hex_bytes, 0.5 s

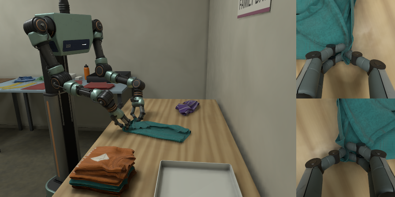R -152 544 1275, 38 88 29, 86 -22 -46, 0, tips 0 -7 142, 12 9 144, -12 10 145. L -86 544 1394, -6 87 -50, -85 21 47, 0, tips 0 7 142, 12 -8 145, -12 -9 145. Base. Camera 565, -1 28 96, 100 3 0

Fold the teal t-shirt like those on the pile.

7F9840812800800800FFF80083B7E68007C27EB8007C87EB7F77BF819800800800FFF80079E7C18008477D58008477D4800800800
